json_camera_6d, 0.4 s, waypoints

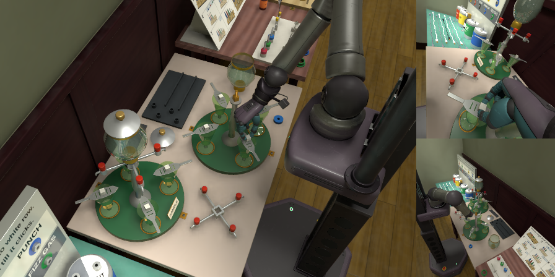R 140 -9 1448, 7 74 67, -91 32 -26, 4, tips 15 32 124, 16 59 125, 7 44 65, -10 41 58, -22 41 52. Base. Camera 1335, 2 -59 -81
{"arm": {"position": [0.140, -0.009, 1.448], "rotation": [0.403, 0.593, -0.697, -0.913, 0.317, -0.259], "gripper": 0.004, "thumb": [0.015, 0.032, 0.124], "index": [0.016, 0.059, 0.125], "middle": [0.007, 0.044, 0.065], "ring": [-0.010, 0.041, 0.058], "little": [-0.022, 0.041, 0.052]}, "base": [0.000, 0.000, 0.000]}

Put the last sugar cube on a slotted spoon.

{"arm": {"position": [0.140, -0.008, 1.451], "rotation": [0.404, 0.591, -0.698, -0.912, 0.319, -0.258], "gripper": 0.000, "thumb": [0.016, 0.039, 0.122], "index": [0.017, 0.053, 0.123], "middle": [0.007, 0.044, 0.064], "ring": [-0.010, 0.041, 0.058], "little": [-0.021, 0.040, 0.053]}, "base": [0.000, 0.000, 0.000]}
